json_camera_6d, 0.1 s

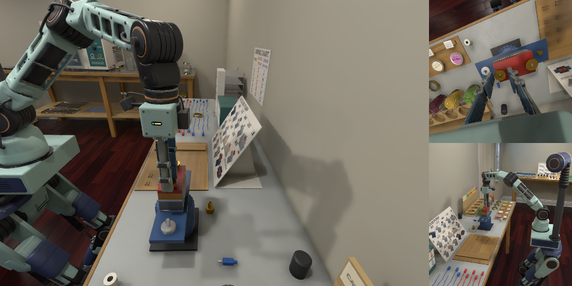R -106 79 463, -3 89 45, 3 -45 89, 37. Base. Camera 514, 3 -88 -47
{"arm": {"position": [-0.106, 0.079, 0.463], "rotation": [-0.999, -0.040, 0.016, 0.032, -0.453, 0.891], "gripper": 0.037}, "base": [0.000, 0.000, 0.000]}

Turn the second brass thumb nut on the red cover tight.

{"arm": {"position": [-0.106, 0.080, 0.462], "rotation": [-0.996, 0.013, -0.084, -0.081, -0.455, 0.887], "gripper": 0.037}, "base": [0.000, 0.000, 0.000]}
